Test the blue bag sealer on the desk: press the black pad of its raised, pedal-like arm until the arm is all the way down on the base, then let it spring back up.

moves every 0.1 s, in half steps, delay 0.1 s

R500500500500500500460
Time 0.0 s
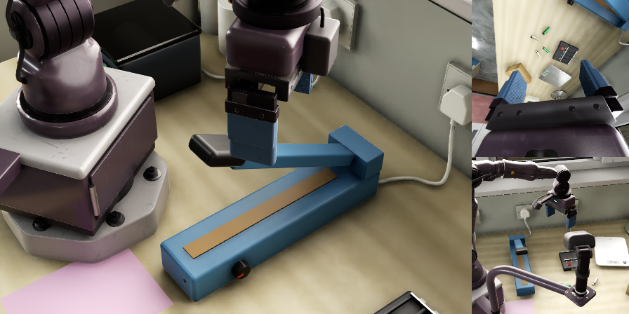C542 R509605376500600500535500594094e457544429

R498504506499496502460
R496508517501490503460
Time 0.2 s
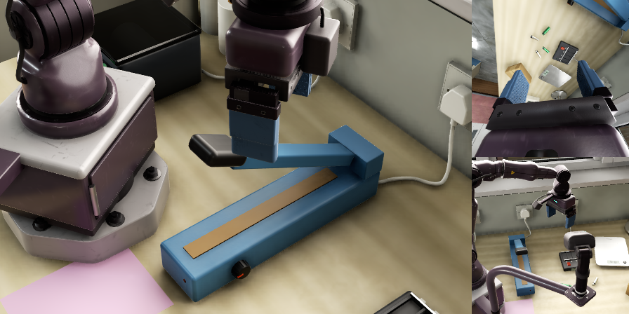C542 R509605376500600500534500594075e457544429

R493514532498482506460
R490524544498474511460
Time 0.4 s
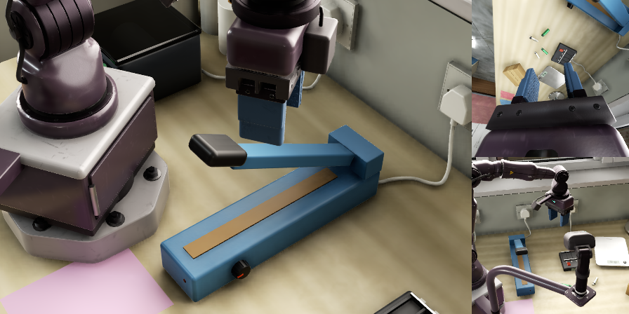C542 R509606379498600500530500595035e457544430

R489530553499468512475
R488530557499466512500
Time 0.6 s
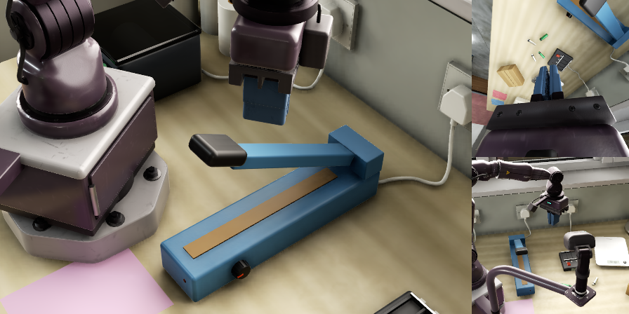C542 R508609384494600499519502598000e455544432

R488530557498466513500
R488532554497466512500
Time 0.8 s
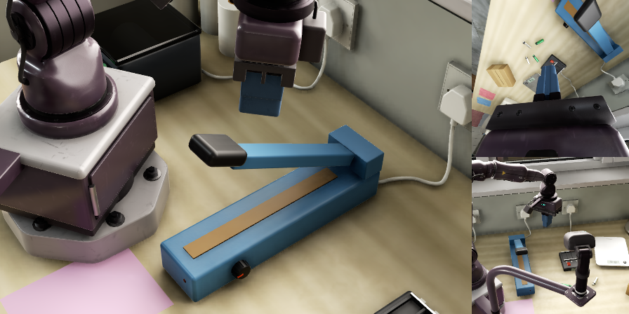C542 R506612391490599497506504600000e454543435

R489534553499466512500
R489534553499468512500
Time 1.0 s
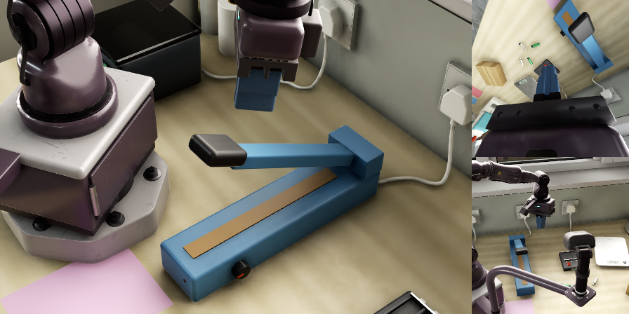C542 R505616396486599494493505600000e452543437

R489534553498468513500
R490536551498466513500
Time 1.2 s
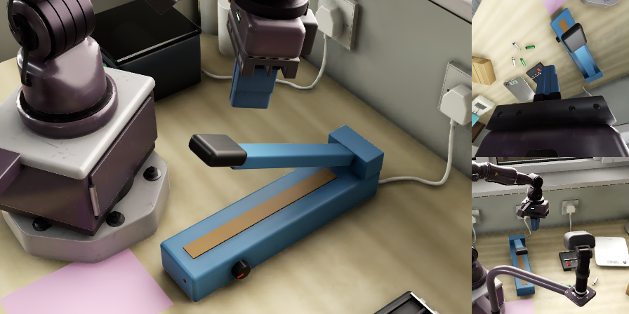C542 R504620402482598492480504598000e451543438

R490540548499466512500
R490542548499466512500
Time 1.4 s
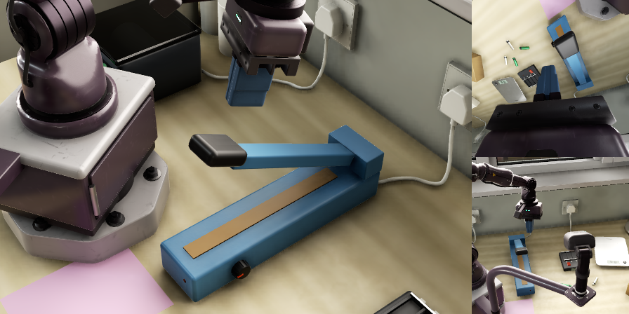C542 R503624408479597489467504594000e451543439

R490546541498468511500
R490550534498468511500
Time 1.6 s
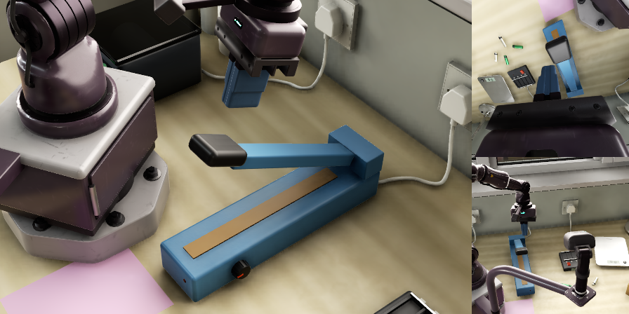C542 R501629413476596485455503589000e451543440

R491544525499472509500
R494534513500480507500
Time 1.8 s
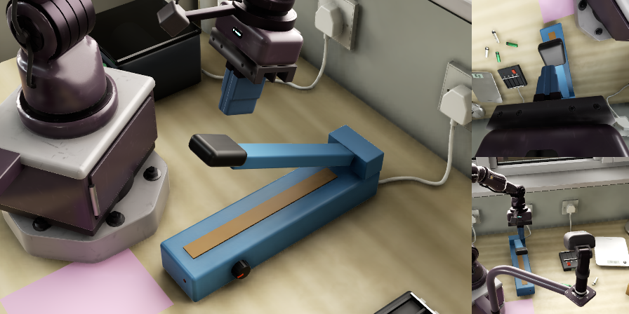C542 R500634416474595481445502583000e453543439

R496520502499490504500
hold
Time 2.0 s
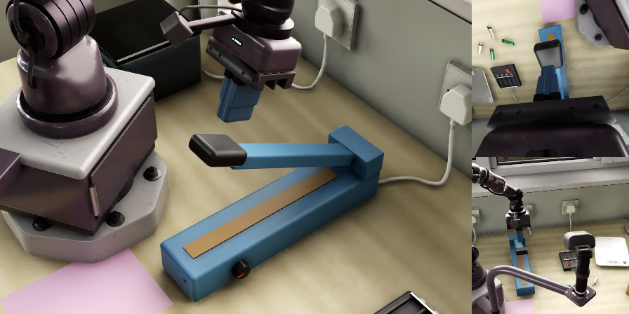C542 R500638417473594479440500580000e455543438

R500500500
R500498500500500500500
R500500500
R497506498
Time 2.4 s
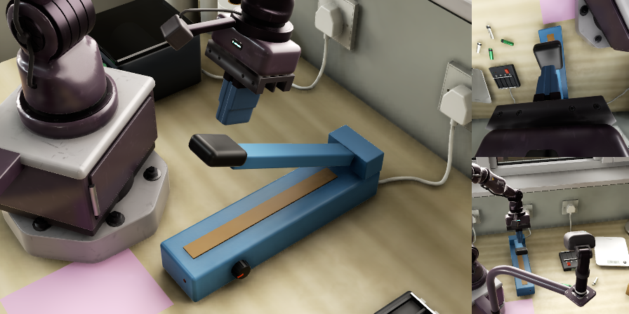C542 R499638417473594479439500579000e456543438

R493514496
R489522491
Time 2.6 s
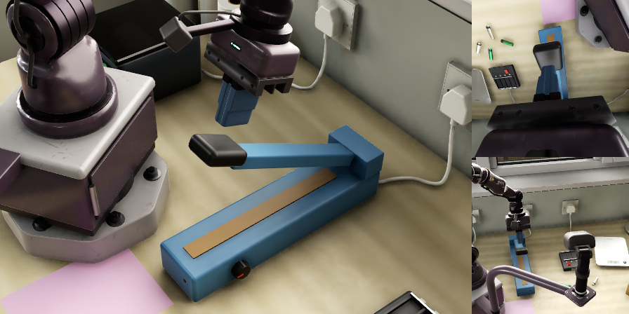C542 R499639417473594479439500579000e456543438

R484532487
R482538488
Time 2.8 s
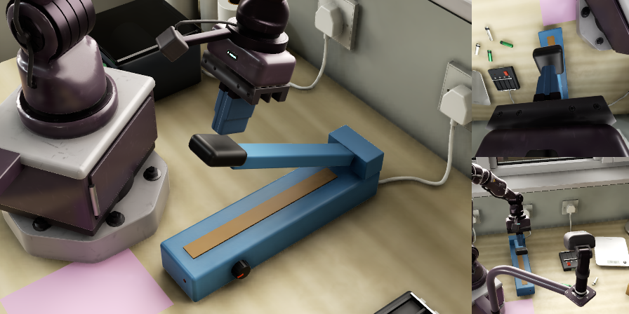C542 R498642416473594479439500579000e457544437

R482540488
R480546487
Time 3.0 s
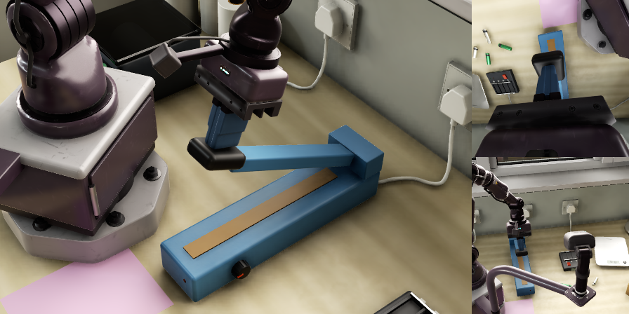C542 R496646414473594479439500579000e459544436

R476556482
R476564482
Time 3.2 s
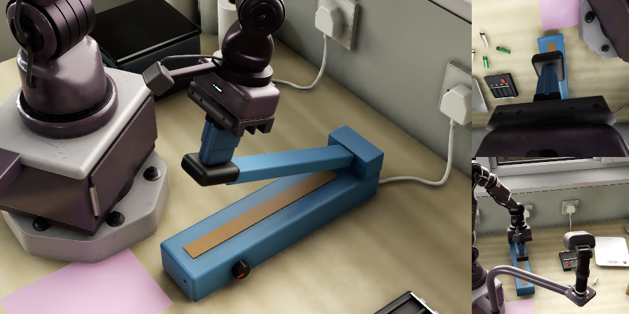C542 R493651412473594479439500579000e462545434

R478566483
R481568485
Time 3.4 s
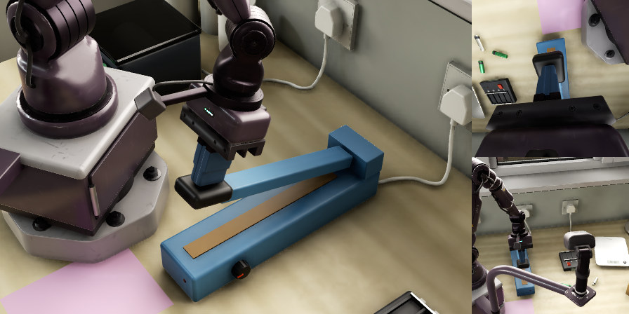C542 R491658411473594479439500579000e467546431

R483568489
R487558491
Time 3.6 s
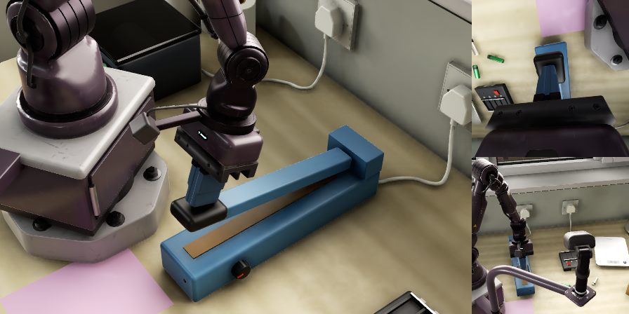C542 R489665409474594479439500579000e473549427

R490544493
R493532496
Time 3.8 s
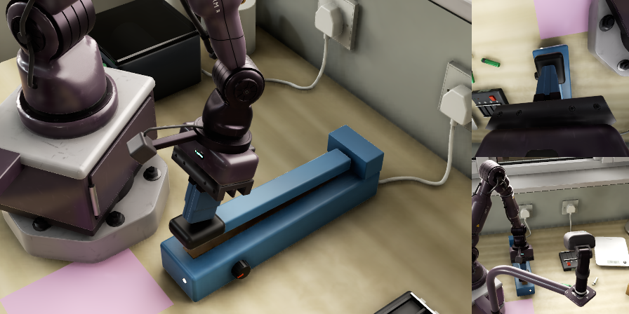C542 R488671408474594479439500579000e479553425

R495524497
R497520498
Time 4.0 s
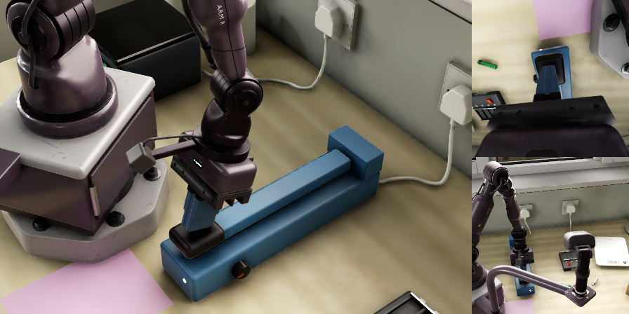C542 R488674408474594479439501579000e483555424

R497524498
R497526498
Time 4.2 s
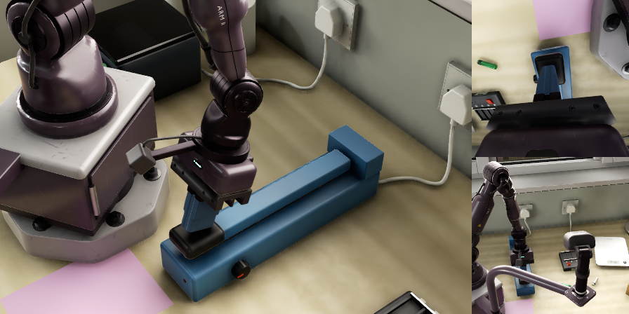C542 R488674408474594479439501579000e483555424

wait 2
R497514498
R498500499
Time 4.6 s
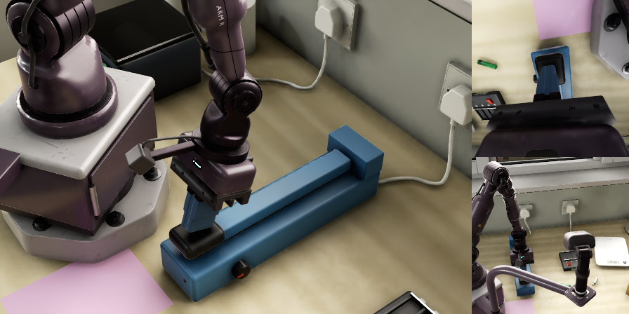C542 R488674408474594480439501579000e483555424

R502476501
R506448506
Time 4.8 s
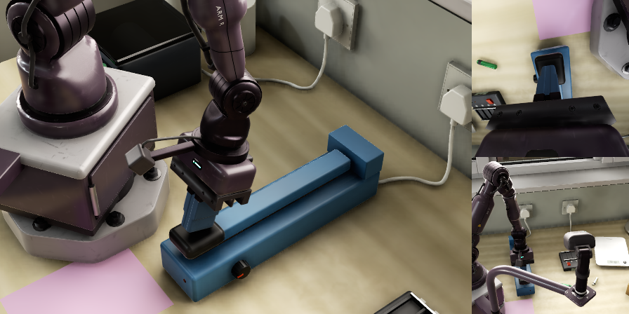C542 R488673408474594480439501580000e482555424

R512432511
R517428514
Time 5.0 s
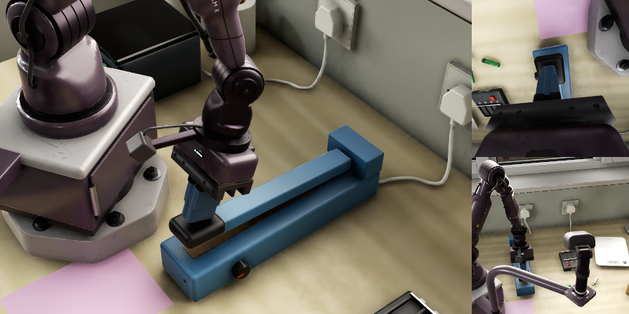C542 R489668409474594479439500580000e477551425

R522426517
R526428519
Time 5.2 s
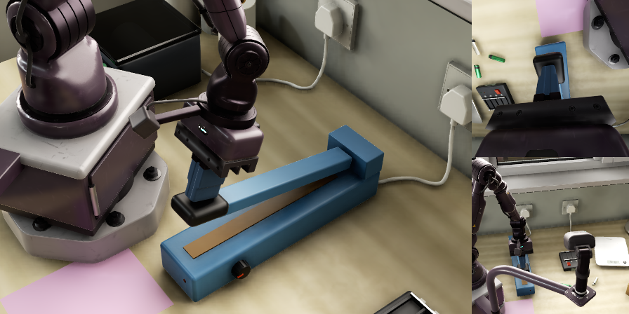C542 R490660410473594479439500580000e469548429

R531430523
R532430524
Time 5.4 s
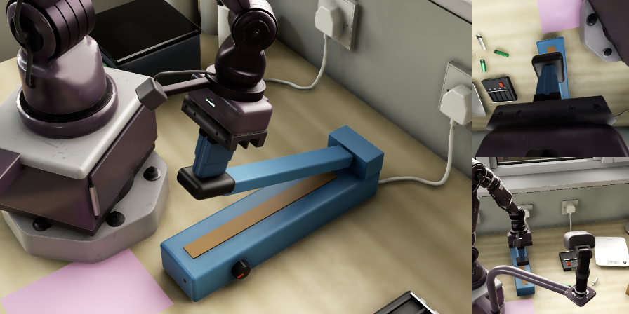C542 R493652412473594479439500580000e463545433

R529426522
R522424517500500500540
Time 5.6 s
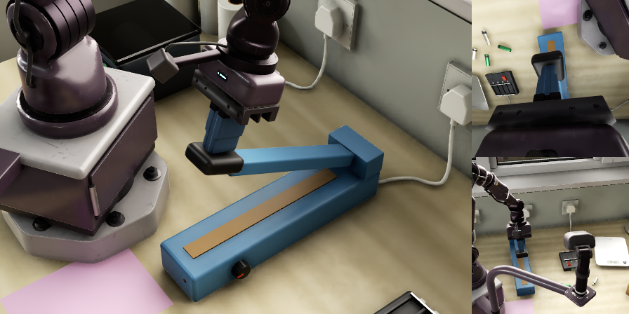C542 R496644415473594479440500580000e459544436

R514426512500500500540
R508430506500500500540
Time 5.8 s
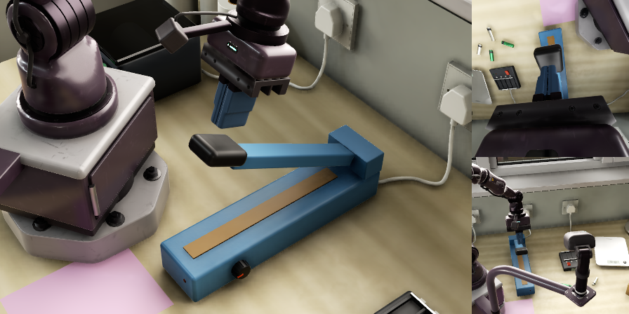C542 R499636416473594479440500580010e455543439

R505446503500498500540
R501466503500500500540
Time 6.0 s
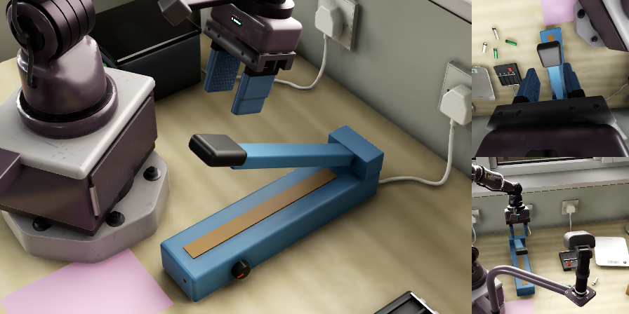C542 R499629417473594479439500580050e451543441

R499484502502500501523
hold
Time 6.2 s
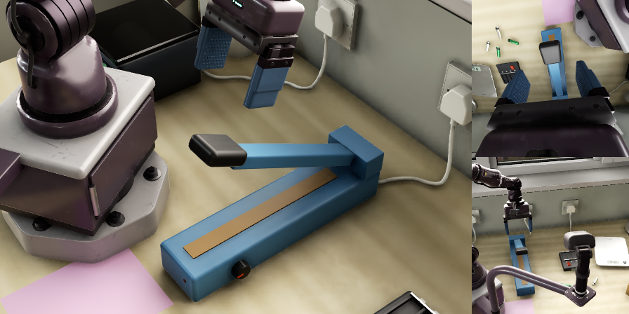C542 R500625417473594479439500579090e449543442

R500500500500500500500
hold
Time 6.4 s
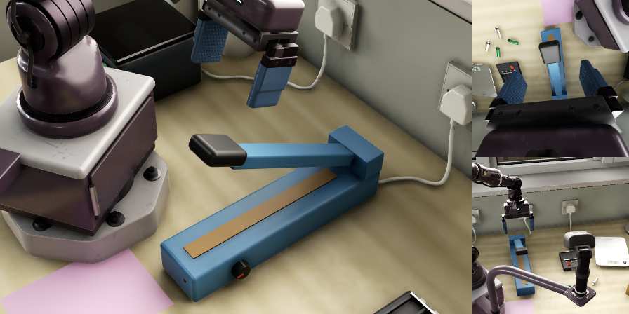C542 R500624417473594479439500579094e448543442

hold
hold
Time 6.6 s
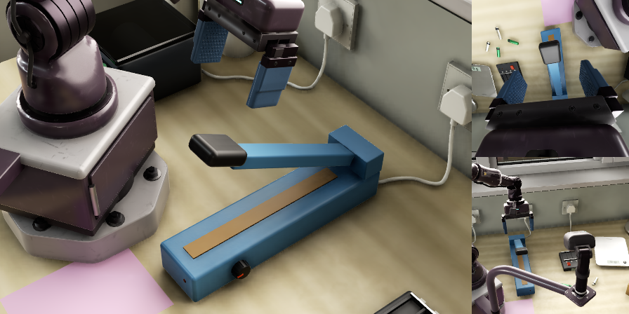C542 R500624417473594479439500579094e448543442

hold
hold
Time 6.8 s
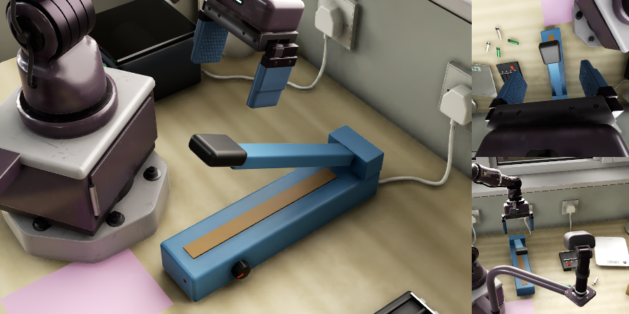C542 R500624417473594479439500579094e448543442

hold
hold
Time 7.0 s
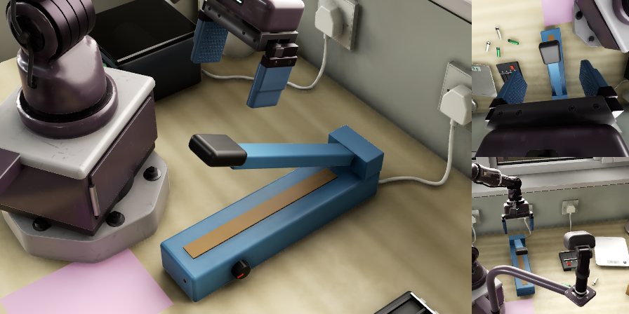C542 R500624417473594479439500579094e448543442

done
